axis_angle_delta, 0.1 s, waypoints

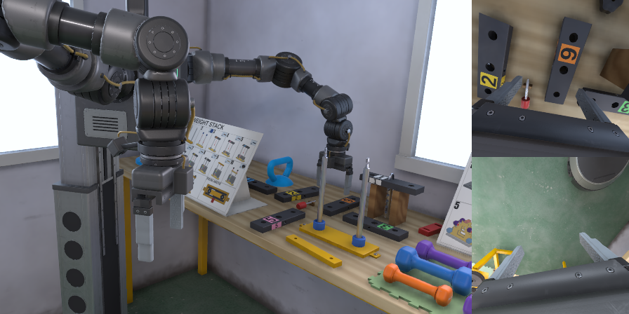R 354 -550 1015, 0 0 -100, 0 100 0, 110. L 607 363 837, 0 1 -100, 81 -59 0, 107. Base. Camera 604 -1134 1308, -22 94 -25, 97 24 3

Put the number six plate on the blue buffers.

right position: 0.0 -0.1 0.0
left position: 0.2 0.3 -0.7; rotation: -0.46 0.09 0.88 0.6
base: 0.0 0.0 0.0
